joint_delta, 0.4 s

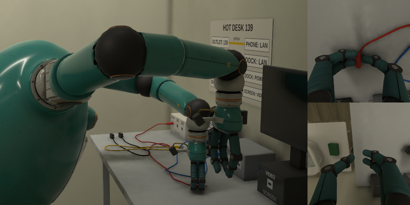R joints 113 109 -90 115 104 -82 -61, 416 -418 154, -1 0 -100, -2 100 0, 19, tips 0 -18 145, 12 17 147, -12 17 147. L joints 108 14 -81 72 -97 81 155, 461 -132 -1, -1 -1 -100, 30 95 -2, 9, tips 0 14 129, 12 -11 131, -12 -13 130. Torso joints 389. Base. Camera -21 -1316 471, 28 95 -17, 96 -28 0

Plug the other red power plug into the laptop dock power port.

R500500500500500500500501t500500500i500500500m500500500 L498499498498500500500491t500494497i500507497m500507497
